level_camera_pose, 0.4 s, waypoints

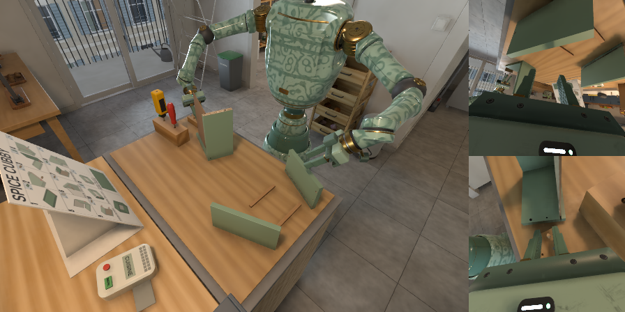R -175 630 959, 34 71 -62, -88 0 -48, 22. L 243 512 528, -64 73 23, -35 -1 -94, 44. Base. Camera 704, 0 68 73, 100 1 0
R456657490534571438412500452022 L561628382436573523465499406044 B500500500

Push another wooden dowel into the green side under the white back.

R457661489534571438412500453022
